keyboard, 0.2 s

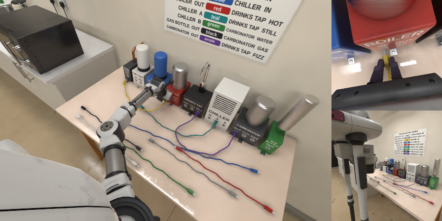R 30 770 745, 25 90 36, 82 0 -57, 18. Base. Camera 829, 3 76 65, 100 -3 0

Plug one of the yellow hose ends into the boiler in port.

> d3 w5 x18
